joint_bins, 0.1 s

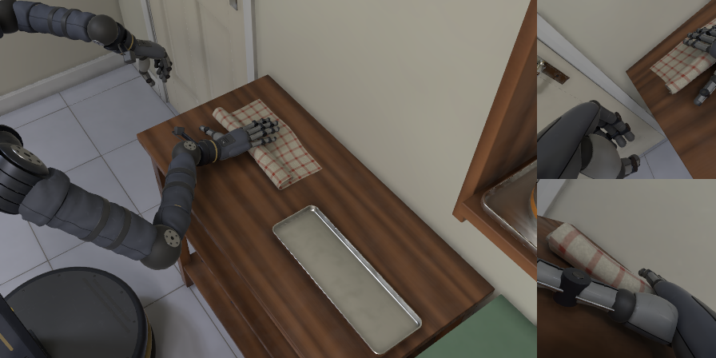R joints 33 30 -58 86 -24 -56 81, 657 -188 764, 51 -10 -86, 84 -14 52, 96, tips 122 2 32, 27 144 96, 4 153 102, -17 145 97, -41 121 87. L joints 72 34 -77 106 44 -78 61, 567 77 916, 0 0 -100, -98 18 0, 18, tips 15 -30 125, 21 -64 126, 4 -64 126, -12 -64 122, -27 -66 109. Torso joints 664. Base. Camera -47 -1044 1955, 43 48 -76, 73 -69 -2

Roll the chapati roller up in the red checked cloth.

133 124 129 117 130 135 127 255 128 128 128 128 128 128 128 128 128 128 128 128 129 129 126 128 128 128 128 128 128 128 49 128 128 128 128 128 128 128 128 128 128 128 128 128 128 128 128 128 128 128
